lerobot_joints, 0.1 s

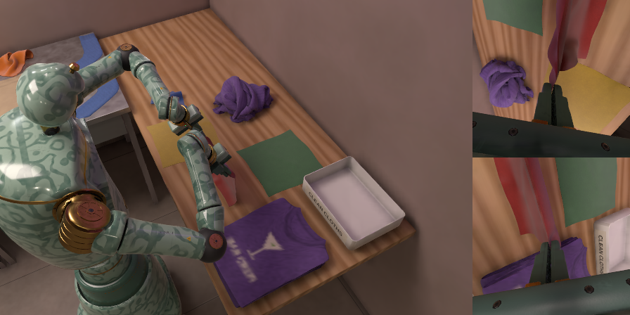R joints 65 25 -64 116 87 -132 28, 493 -87 982, 47 0 -88, 88 1 47, 3. L joints 95 31 -96 118 97 -118 35, 485 134 993, 46 20 -86, -89 8 -46, 3. Torso joints 336. Base. Camera 198 -813 1984, 27 58 -77, 89 -45 -3
{"right_j1.pos": 65.1, "right_j2.pos": 25.0, "right_j3.pos": -63.9, "right_j4.pos": 115.7, "right_j5.pos": 87.1, "right_j6.pos": -131.5, "right_j7.pos": 28.0, "right_grip.pos": 2, "left_j1.pos": 95.1, "left_j2.pos": 30.9, "left_j3.pos": -96.0, "left_j4.pos": 118.0, "left_j5.pos": 96.6, "left_j6.pos": -117.9, "left_j7.pos": 35.1, "left_grip.pos": 3, "t1.pos": 335.7, "forward.pos": 0.0, "left.pos": 0.0, "turn_left.pos": 0.0}

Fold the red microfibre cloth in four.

{"right_j1.pos": 62.6, "right_j2.pos": 24.2, "right_j3.pos": -62.9, "right_j4.pos": 112.3, "right_j5.pos": 80.2, "right_j6.pos": -126.6, "right_j7.pos": 21.8, "right_grip.pos": 4, "left_j1.pos": 91.0, "left_j2.pos": 30.9, "left_j3.pos": -94.4, "left_j4.pos": 114.9, "left_j5.pos": 91.1, "left_j6.pos": -116.1, "left_j7.pos": 31.0, "left_grip.pos": 4, "t1.pos": 335.9, "forward.pos": -0.1, "left.pos": 0.0, "turn_left.pos": 0.0}
